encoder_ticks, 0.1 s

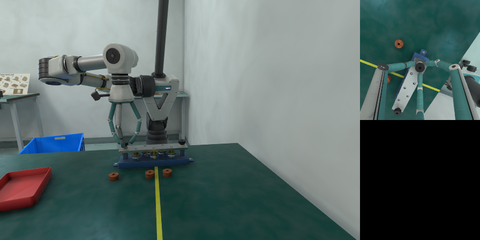R joints 134 59 -99 115 106 -96 -105, 610 -284 88, -1 0 -100, -94 33 1, 35, tips 0 -24 199, 21 12 200, -20 12 199. Torso joints 118. Base. Camera 1295 -349 329, -90 37 -24, 38 93 0
3574,2721,926,3357,3256,953,854,35,0,-24,199,21,12,200,-20,12,199,118,0,0,2048

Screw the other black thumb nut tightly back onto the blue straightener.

3548,2724,955,3358,3248,943,430,29,0,-20,199,17,10,200,-17,10,199,118,0,0,2048
